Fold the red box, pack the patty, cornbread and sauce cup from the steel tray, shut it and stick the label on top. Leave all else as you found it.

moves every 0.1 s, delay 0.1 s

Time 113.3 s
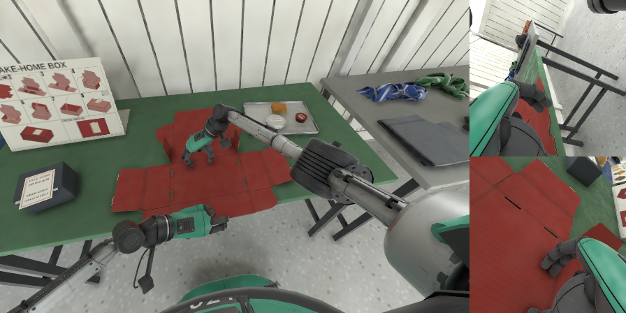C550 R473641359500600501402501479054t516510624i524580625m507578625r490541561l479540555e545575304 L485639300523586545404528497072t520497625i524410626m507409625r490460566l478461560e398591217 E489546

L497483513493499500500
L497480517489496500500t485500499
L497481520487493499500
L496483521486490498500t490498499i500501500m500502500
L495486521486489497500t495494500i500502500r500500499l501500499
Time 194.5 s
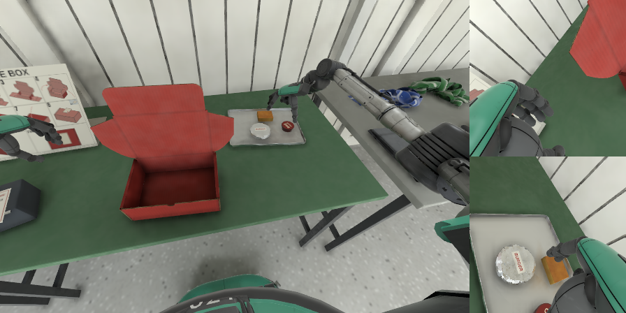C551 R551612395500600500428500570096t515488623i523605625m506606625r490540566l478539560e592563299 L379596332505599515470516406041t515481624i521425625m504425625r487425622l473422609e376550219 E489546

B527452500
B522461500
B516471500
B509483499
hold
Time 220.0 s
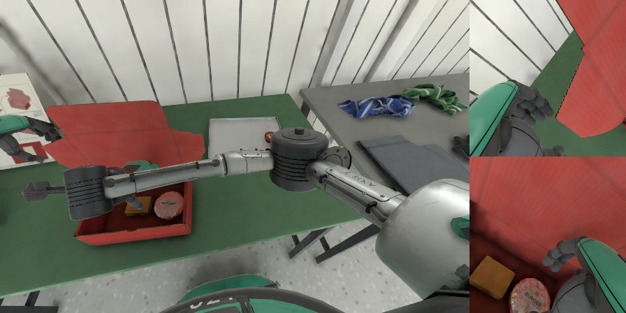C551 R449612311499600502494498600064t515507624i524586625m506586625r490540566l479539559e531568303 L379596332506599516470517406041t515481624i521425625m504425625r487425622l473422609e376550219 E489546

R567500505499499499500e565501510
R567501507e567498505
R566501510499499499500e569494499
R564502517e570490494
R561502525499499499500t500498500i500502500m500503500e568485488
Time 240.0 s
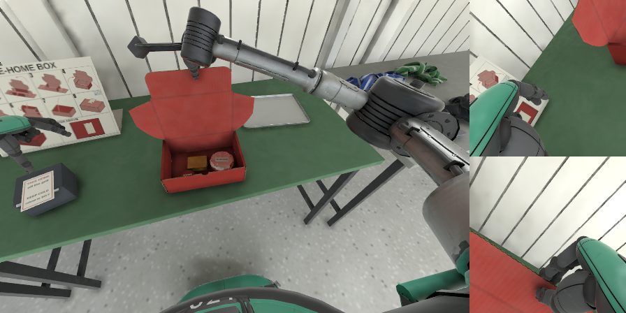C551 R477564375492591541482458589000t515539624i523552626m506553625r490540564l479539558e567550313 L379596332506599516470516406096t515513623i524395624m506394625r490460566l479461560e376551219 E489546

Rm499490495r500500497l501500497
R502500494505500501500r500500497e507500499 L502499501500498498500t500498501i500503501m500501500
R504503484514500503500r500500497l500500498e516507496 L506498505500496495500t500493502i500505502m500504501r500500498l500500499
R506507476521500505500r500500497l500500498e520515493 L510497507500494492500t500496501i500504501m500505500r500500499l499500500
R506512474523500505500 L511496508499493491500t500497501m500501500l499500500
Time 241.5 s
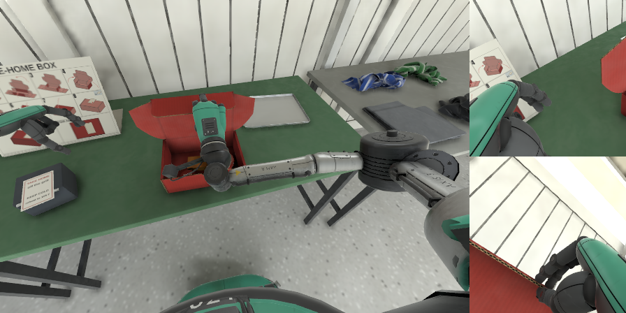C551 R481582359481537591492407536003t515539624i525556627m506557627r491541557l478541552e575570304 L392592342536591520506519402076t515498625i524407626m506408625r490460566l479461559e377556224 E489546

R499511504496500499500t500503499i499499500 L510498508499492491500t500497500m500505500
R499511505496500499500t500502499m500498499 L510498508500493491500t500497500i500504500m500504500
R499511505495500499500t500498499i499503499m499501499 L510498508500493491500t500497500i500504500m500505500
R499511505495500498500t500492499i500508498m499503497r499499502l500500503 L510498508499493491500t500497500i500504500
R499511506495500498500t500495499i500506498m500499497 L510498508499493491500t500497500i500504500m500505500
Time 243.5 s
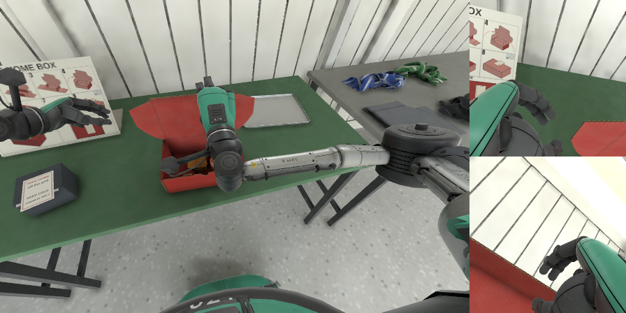C551 R486571351482547587490412546031t514524624i524570625m506570625r490540566l478539559e583566303 L411588355565564541553500415029t515475624i523431625m507431625r490460566l479461560e381564231 E489546

R516487515489493496500e530474496 Lt500501500m500499500
R527478524483488492500e546461489
R533473529478484490500e552453481
R536474529476483491500e548453476
R536478527476485493500
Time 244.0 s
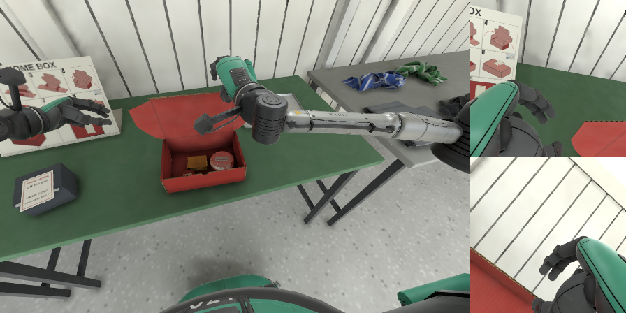C551 R499562362475573563468432566031t515524624i524570625m506570625r490540566l478539559e603547297 L411588356565564541553500415031t515476624i523430625m507430625r490460566l479461560e381564231 E489546

R534485526477488496500
R532491524477497504500
R532497523475508513500
R533506520474514517500
R534512519474515517500
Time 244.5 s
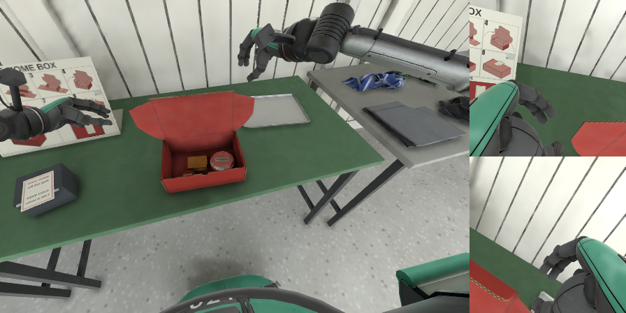C551 R514559372465588531472458586031t515524624i524570625m506570625r490540566l478539559e610538291 L411588356565564541553500415031t515476624i523430625m507430625r490460566l479461560e381564231 E489546

R532516518474516516500
R528519517474516517500e502500498
R524528516479514519500
R521538515485512520500 L501500501
R511549512493510521500 L511500509
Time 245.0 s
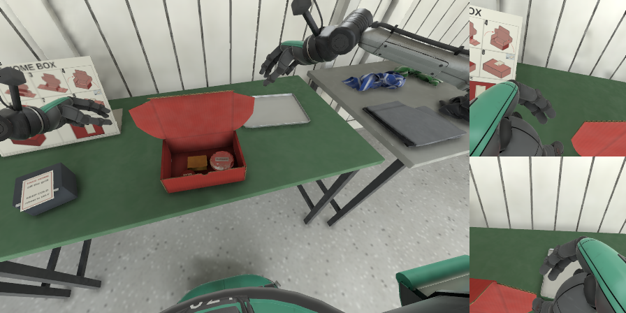C551 R529572380439579506506497600031t515524624i524570625m506570625r490540566l478539559e613541288 L411588356565564541553500415031t515476624i523430625m507430625r490460566l479461560e381564231 E489546

R498553508499508521500 L522501518
R485542503501505515500 L529502519
R475525499 L530504514
R470511496 L529504509
R472505495t500503500i500498500m500498500 L526504506t500498500i500502500m500502500
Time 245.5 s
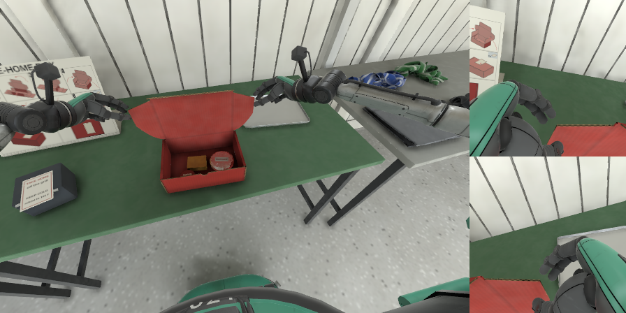C551 R521590382424564511514500599031t515524624i524570625m506570625r490540566l478539559e610550289 L424589363565564540553500415031t515476624i523430625m507430625r490460566l479461560e387571240 E489546

R482502497t500505500i500495500m500495500 L518502503t500495500i500505500m500504500
R493500499t500505500 Lm500504500
Rt500505500i500495500m500495500 Lt500496500i500505500m500504500
Rt500505500i500495500m500495500 Lt500496500i500505500m500504500
Rt500504500i500495500m500495500 Lt500496500i500505500m500504500
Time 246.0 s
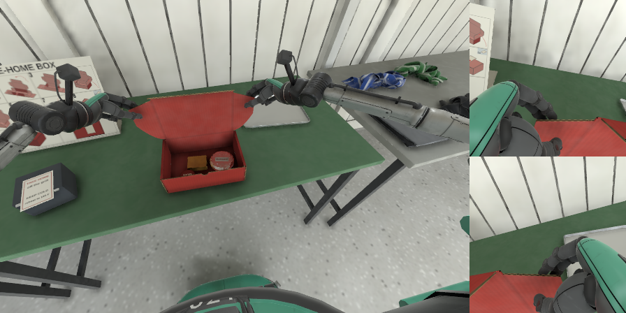C551 R516590382424565511514500599018t515531625i524564625m506564625r490540566l478539559e608551291 L429590364565564541553500415019t515470624i523437625m507436625r490460566l479461560e388573242 E489546

Rt500505500i500495500m500500499 Lt500496500i500505500m500504500
Rt500505500i500495500m500501500 L500500500t500496500i500505500m500504500
Rt500505500i500495500m500502500 Lt500496500i500505500m500505500
Rt500505500i500495500 Lt500496500i500506500m500505500
Rt500505500i500494500 Lt500496500i500506500m500505500
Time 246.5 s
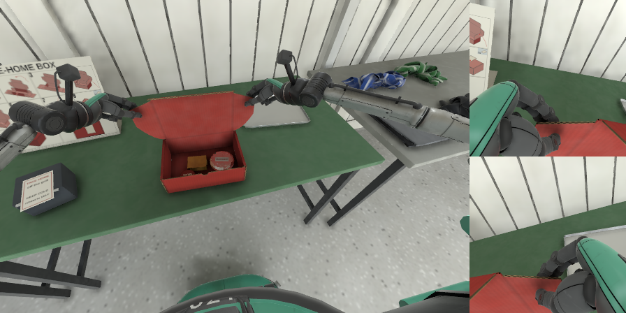C551 R516590382424565511514500599007t515538625i524556626m506564625r490540566l478539559e608551291 L429590364565564541553500415006t515464624i523444626m507442625r490460566l479461560e388573242 E489546

Rt500505500i500494500 Lt500496500i500505500m500505500
Rt500502499i499498499m500498500 Lt500496500m500501500
Rt501508496i498496497m500495498r500501499l501500499 Lt500494498i499503498m499503498r500500499
Rt502515493i497492496m500492497r500500497l501500497 Lt501487495i498506497m499506496r500500497l501500498
R500500500t502518492i498491496m499492496 Lt502481492i498509496m499510495l501500497
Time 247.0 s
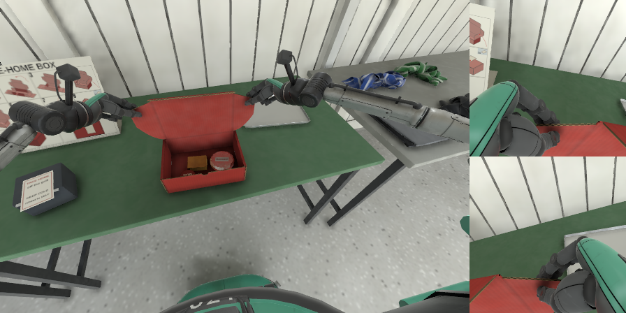C551 R516590382424565511514500599000t515542623i523554625m506560624r490540565l479539558e608551291 L429590364565564541553500415000t515461624i523449625m506444625r490460565l479461559e389573242 E489546

Ri498490496r500500497 Lr500500497
Rt502515494r500500497l501501498 Li498510496m499510495r500500497l501500497
Rl501501498 L499499500r500500497
Rt503515494m500495498r500500497l500501498 Li497509496r500500497l500500498
Lr500500497l500500498
R501500499500501500500r500501497l500500498 L500499499500499500500
R500500494500507500500 L502500494500494500500r500499497l500499498e499500495
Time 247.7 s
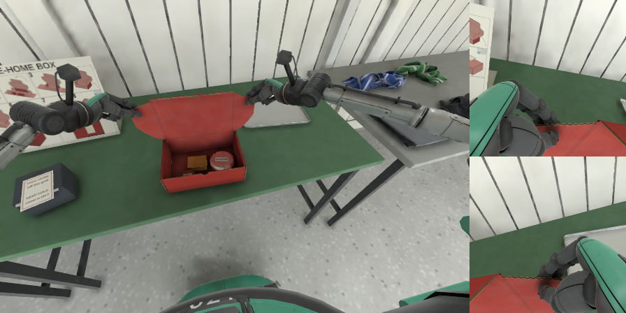C551 R516590382424564511514500599000t515543623i524554625m506559624r490540559l479540554e608551291 L429590364565564541553500415000t515461624i523449625m506445625r490460559l479461554e389573242 E489546

R500501488500514500500i498490496l500501498 L505500488500487500500e500505490
R499500484500518500500 L508501484499482500500e504511490
R498500483500518500500m500494497r499501499 L510501484500481500500r499499499l500499499
R495500483500518500500e495508502 L513500486500481500500
R491500481500518500500e491509506 L516501487500482500500
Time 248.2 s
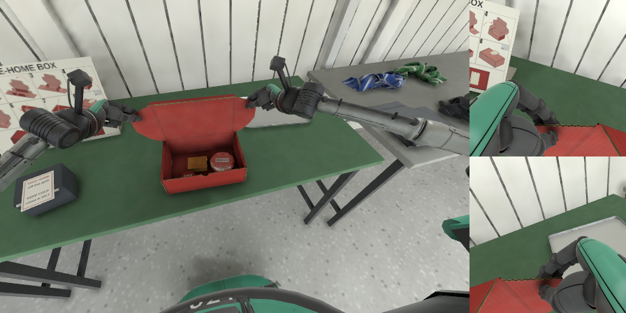C551 R516591377429565528536500593000t514544623i524553625m506561624r490541557l478541552e609555289 L431590359554565554570500429000t514460624i523450625m506444625r490459557l479460552e390577239 E489546

R486500480500518501500t504513495m499491496r500501499l500501499e485512510 L520501487500482499500t505483493m500512494r500498499l500499499
R482501479500518501500 L524501488500482499500
R478501480500518501500t506509497i497487495m499489496r500501499 L527501491500482499500t507486494i497511495
R476502482499518500500 L528502494500482500500
R476504484500517500500i495484493m500494497r500501500 L527504495500483500500t504484494i497515494m499507497
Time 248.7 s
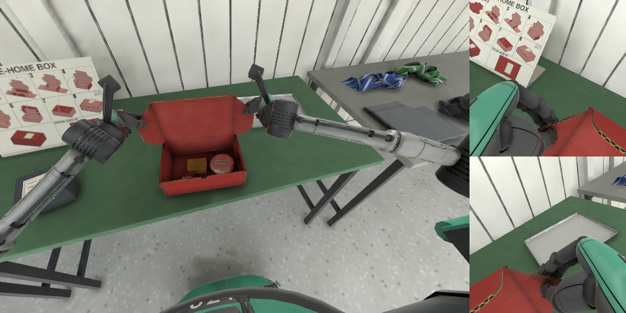C551 R511591368444564552568500573000t514545623i525557626m505558623r490542556l478542551e598564296 L439590353531564571591500459000t515460623i523446626m506447624r490457556l478458551e403590244 E489546

R478506483501516501500t504512495i495485494m500497498 L526506493500484499500i498514495m499505498e531514519
R486511480502511502500t503514494i496485494m501499499 L521511487502489499500e519511505
R494516478503505503500m501500500 L516515483504496499500t500482492m500503498e506509490
R499520478503500503500 L512519480505500498500
R501522479504498504500 L511522481505502498500t498482493
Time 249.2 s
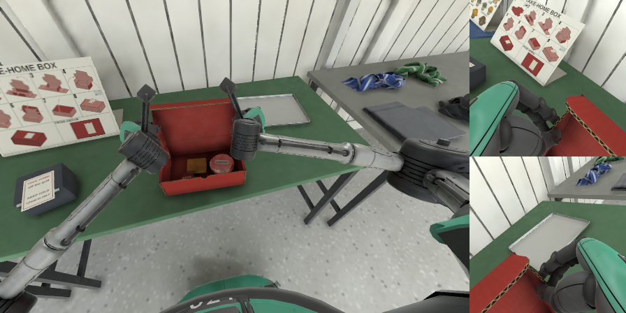C551 R507594360454559566582499557000t517543623i525560627m506556622r490543556l478542551e590571297 L446594347515559579598501481000t519461624i526443627m506448624r490457556l478458551e410595244 E489546

R501524481504498504500t500514494e507517484 L509524483504503498500
R500526483504499504500e505522481 L509526485504503498500
R500528486504499503500e504523479 L508528487505502498500t497483493i495518493m500503499
R499528487504498503500e503521478 L507528488505502499500
R499528488505498504500e503521478 L507528489506502499500
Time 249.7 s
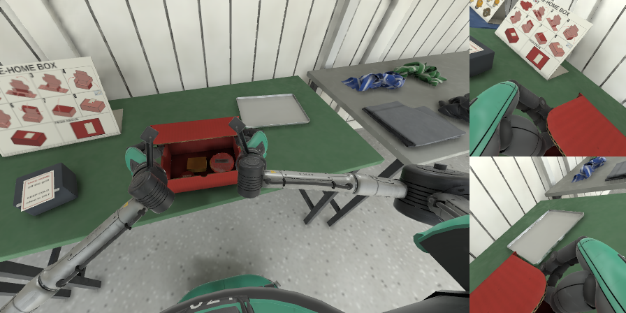C551 R508605351451549572582499557000t517543623i525559627m506557622r490543556l478542551e593581287 L449604338516549586598500481001t517461624i527443627m506448624r490457556l478458551e408597232 E489546

R499527489505498505500t499511495i497487495m499500500e502520478 L506527490506502498500t499486494i495514494m500502499
R499520493503498503500t500504498i499495498m499500500e501515483 L505520494504503498500t500494498i498505498m500501499
Rt501500500i500501500m500501500e500508489 L504509498t501500500i500499500m500499500
R498503498t500499500i500501500 L503503499499502500500t501501500i500498500m500499500
R499501498499499500500m501501500e500504493 L502501499i499500500
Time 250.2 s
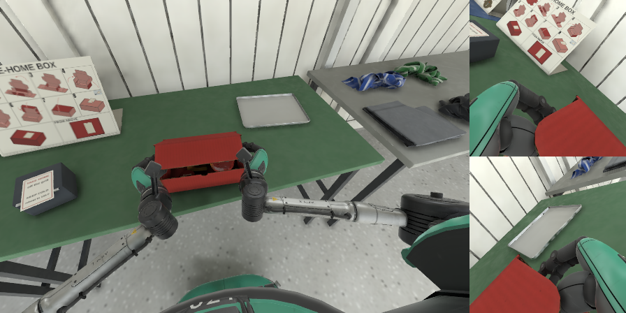C551 R509612347448542574582500558002t517542623i525561627m506557622r490543556l478542551e594586280 L449612335518541589598500480002t517462624i527442627m506447624r490457556l478458551e408598227 E489546

R500500498t500499500i499500500m500502500e501505492 L501501498t500501500i499500500m500499500
R501500498t500498500i499501500m500502500e501505492 L500500498t500502500i500499500m500498500
R503500497t499490501i499506499m500509501r500499502l500498502e503503493 L499500496t499508500i500492498m500491500r500502502l500501502
R505501496t499494500i499500498m500505501r500497503l500498503e504503491 L498501494t498502500i499497498m500495500r500502504l500502504
R506502493t499490501i499504498m500509502r500497504l500499503e505504487 L497503490t498506500i499494498m500492501l500501503
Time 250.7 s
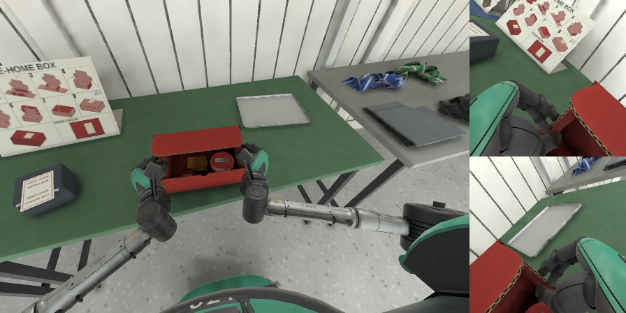C551 R510613345447542573581500558014t516536624i525566626m506564623r490542557l478541552e595589275 L449612333519542589598500479013t517467624i527435627m506441624r490458557l478459552e406597225 E489546

R508505490500499500500t499495500i499500499m500504501r500499505l501499503e508504483 L497505488500501500500t499503500i497500499m500496501l501502503
R513503495499492498500t499492500i500504500m500507501r500500504 L491504491498508501500t499508500i498496500m500492501r500501505l501502503
R517500504497484496500t499495500i500501500m500503501r500499503l501498503 L482501497495517503500t499503500i499501500m500498500
R520497511496477495500t500494500i500503500m500503500r500500502l501499503 L476497502494522503500t500506500i500496500m500495500r500500504l501500502
R521497514496475494500m500501500r500500502 L474496504494524503500t500502500i500499500m500498500r500500502l501500502e454444492
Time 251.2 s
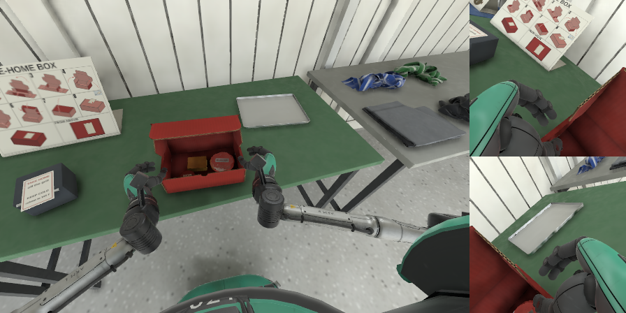C551 R515614344438547563571499570029t515526624i524568625m506572625r490540563l479539556e608580271 L445614329531547583593501464025t515473624i524433625m506433625r490460564l479462557e393586219 E489546

R522496515495474494500t500496500i500504500m500501500r500500502l500500502 L473495505493525504500t500505500i500496500m500495500r500500502
R522495515495476494500r500500502 L474495505493525504500l500500501
R516495510497484496500l500500501 L482496503495517502500l500499501
R507497504499493499500m500499500l500500501
L498499500
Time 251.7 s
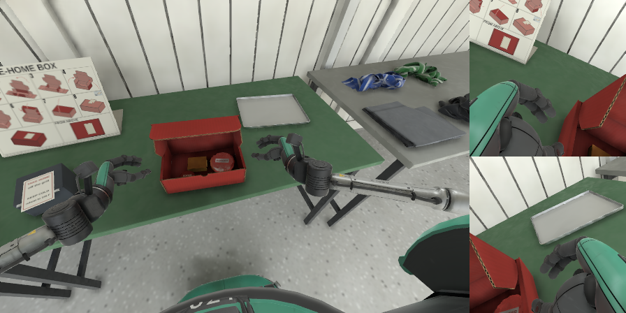C551 R524613349425556535542500591035t515522624i524572625m506573625r490540566l479539559e620561270 L435613331556556561574500433034t515478624i524428625m507428625r490460566l479461559e380565217 E489546

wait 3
Lt500501500i499498500
Lt500507502i498491502m499509495
Lt500519502i496479502m498522480
R500500500 Lt501525500i495476500m499527461
Lt500526497i494478497m501519460
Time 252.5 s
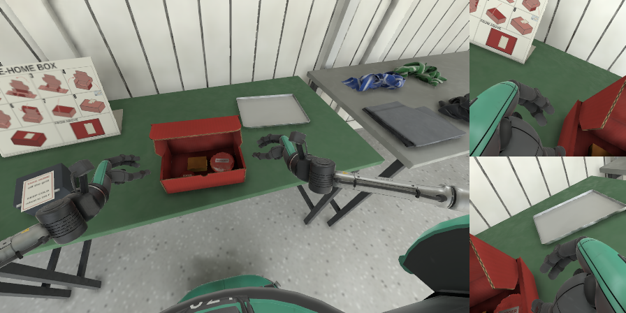C551 R524613349424556534541500591035t515522624i524572625m506572625r490540566l479539559e620561270 L434613331556556561574500433046t515490626i521413628m504445612r490460566l479461559e380564217 E489546

Li495486496m501506472
hold
Lm500500495
Lm500500497
Li500499500
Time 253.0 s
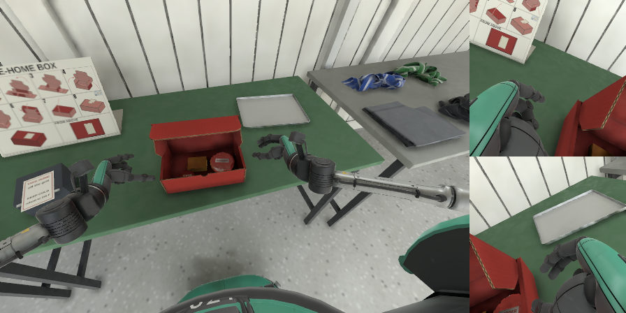C551 R524613349424556534541500591035t515522624i524572625m506572625r490540566l479539559e620561270 L434613331556556561574500433070t515511623i515395624m506457576r490460566l479461559e380564217 E489546

hold
hold
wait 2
R502487506498492490500 L491496508495508507500
R504474512495484481500t500498500i500501500m500502500 L482493517490516514500t501498501i500503501
R503464515494480478500 L477490523488520517500
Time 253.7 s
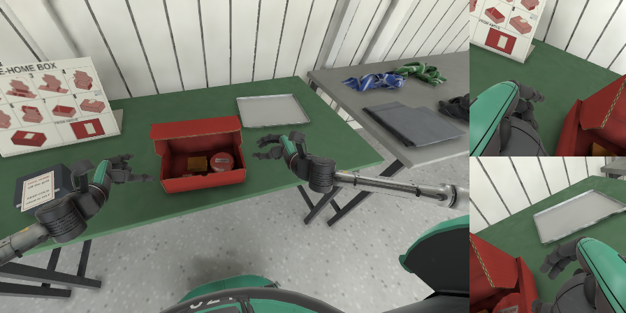C551 R525610351428563528535498594035t515522624i524572625m506572625r490540566l479539559e620556272 L432612333556562555569502428071t515512623i515394624m506456574r490460566l479461559e378560220 E489546

R500463513494480479500 L480491522488520516500t500498501
R493456511498479481500i500501500 L484492524489522515500
R483447509503479485500 L488495527491524514500
R473444507506480489500t500497500i500502500m500502500 L493498529494527510500t500498501i500503501
R465448505506482492500i500502500 L498502530497529506500
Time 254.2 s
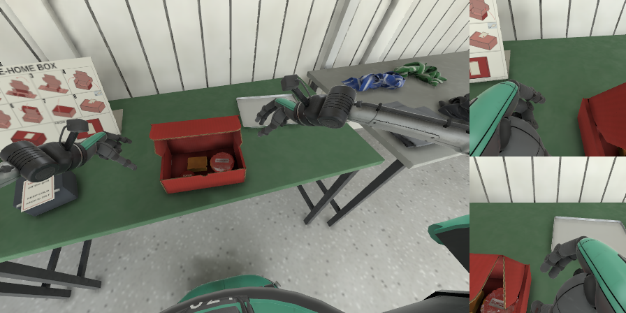C551 R522588356446584504500495600039t515520624i524574625m506574625r490540566l479539559e617549281 L423610344551584520536501407067t515509624i515397625m506456574r490460566l479461559e379556235 E489546

R457456501508485491500t500498500e473498535 L501504532500530503500t500496501i500504501
R445469495512494485500e459500545 L504505534501531502500t500495501i500505501
R434481490516502481500t500497500i500503500m500504500e440502553 L510508534501531501500t500501500i499500500
R428489487518506481500e425502552 L522516529501525501500t500500501i500501500
R427495485518506482500e416498544 L530523522501516501500t500493502i500508502m500500498r500500498l500500499
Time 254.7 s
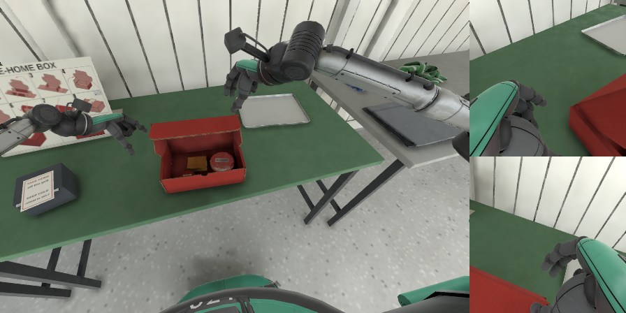C551 R499571355465593511483482597044t515517624i524576625m506576625r490540566l479539559e600549299 L425612358550586493488500401061t515505625i515402626m506456574r490460566l479461559e389563255 E489546

R429499482518506483500e411494533 L534527512501507501500t500484502i500518502m501500497r500500497l500500497
R436504479517505486500e416494520 L532525502t500481503i500520502m501500497r500500497l501500497
R450510478515503493500e438500508 L522517495t500486501m500500497r500500497
R466514480512501499500 L511508491t500513497i500484497m500500503r500500503l500500503
R484510488507500501500 L506504488t500511498i500487498m500500503r500500502l500500502
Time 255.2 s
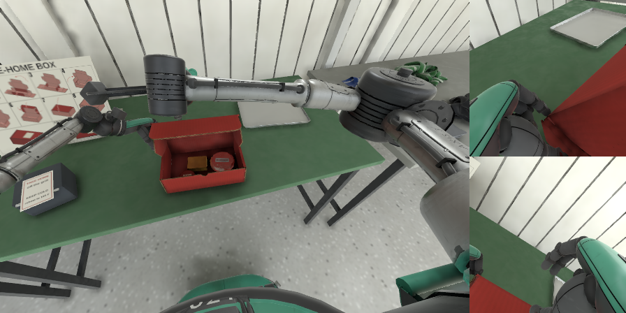C551 R465572347492590543483457589049t515515624i524578625m507579625r490540566l479539559e557548314 L441624363549586487473500404033t515487628i515422628m506456570r490460562l479461556e400569264 E489546

L504503489t500503499i500498499m500500499r500499499l500499500
L503501494t500507499i500493499m500500501r500500501l500500501
Li500492499
L500500499t500508498i500489498r500500502
Li500496499r500500501
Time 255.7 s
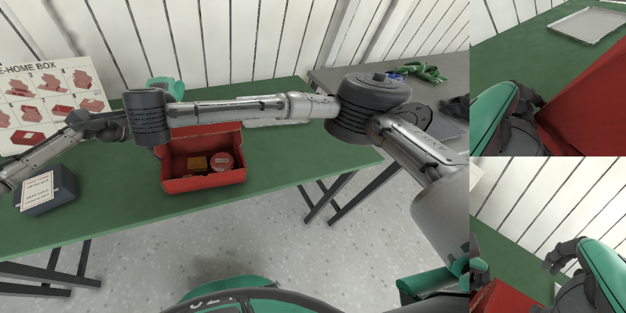C551 R463574345492588546483453587049t515515624i524578625m507579625r490540566l479539559e555549314 L442625360548587487474501404058t515503625i515403626m506457574r490460566l479461559e397569261 E489546

R501502498 Li500499500
R502511494 Li500501500
R503519491499499500500
R502523490498499500500
R502524490497499499500
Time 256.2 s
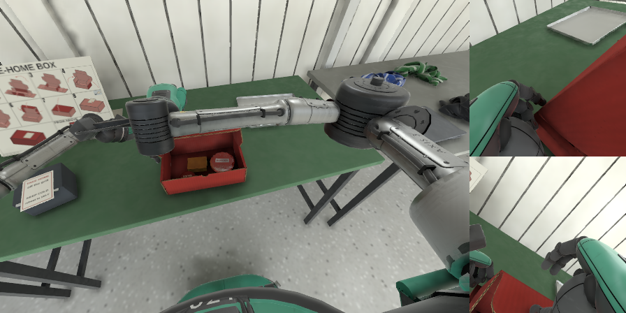C551 R463579342491589545483454587048t515516624i524578625m507579625r490540566l479539559e556553313 L442625360549586487474501404060t515505624i515402625m506457574r490460566l479461560e397569261 E489546

R502524492497500499500e501508498
R502525494497500499500t501498500e501508498
R501526496497500499500e501509497
R501526497496500500500e501511497
R500525500496500500500t500498501e501510497
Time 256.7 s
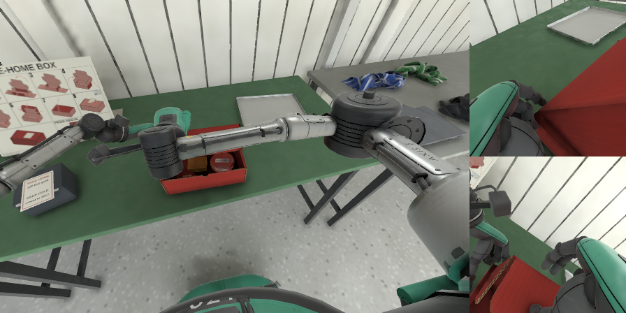C551 R464593339492591540482459589049t515515624i524578625m507579625r490540566l479539559e557558312 L442625360549587487474501404061t515505624i515401625m506457574r490460566l479461560e397569262 E489546

R500526502497500499500t500500501e500510497
R499524502501500500500t500507500i500497500m500497500r500500499e499509497
R500524499506500501500t501512499i499495500m500495500r500500497l501501498
R501523496512500503500t501508499i499497500m500497500
R502522492516500504500t500504500i500498500m500499500r500500499l500500499
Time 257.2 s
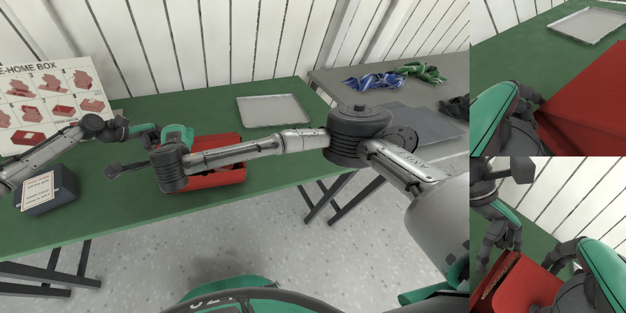C551 R464605339492590542482457588045t515517625i524578625m507578625r490540564l479539558e556563310 L442625360549586487474501404061t515505624i515401625m506457574r490460566l479461560e397569262 E489546

R503523489516500504500t499499500i501500500m500501500r500500501l500499501
R503522490511500502500r500500502
R502515494499500499500t499498500i500501500m500501500l500500501e498505498 Li500502501
R501511496487500497500e501498501
R501511497482500496500t500498500i499495500m500496500
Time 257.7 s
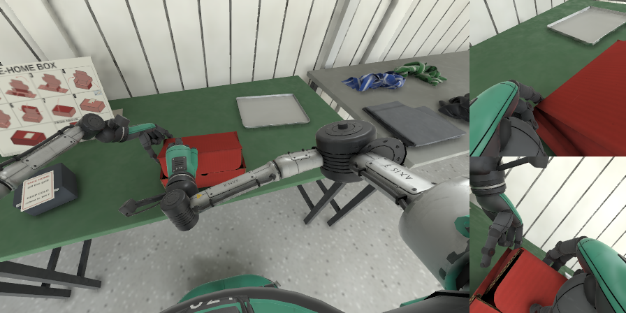C551 R465612335489582555484443581055t515516625i525585625m507585625r490540565l479539559e555567309 L442625360548587487474501404061t515505624i514400625m506457574r490460566l479461560e397569262 E489546

R501513497481500495500t500493500i499498500m500499500 Li501503501
R501518495481499495500t500492500i499498500m500498500
R502523495480499495500 Li501504501
R502528495479499494500i499490502m499489501r500500501
R502533496479500494500i500485503m499484502
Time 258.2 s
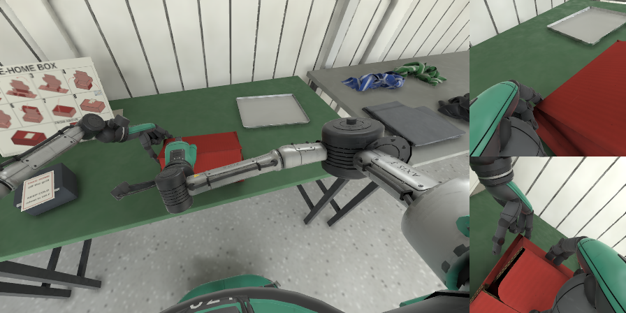C550 R464612333491593536482463591075t514508625i524597623m507599624r490540565l479539559e556566309 L442625360548587488474501403061t515505624i514400625m506457574r490460566l479461560e397569262 E489546

R502537496482499494500i499480503m499478502 L500501502499501500500i502505501
R499502503500500500500t501495500i500480504m499478503 L499502503500500500500i502506501
R495473510508501504500i500496501m500491501 Li501500500
Ri500506500m500504501 Li499497499
R500499498t500498500i500508499m501508500 L500499498500500500500
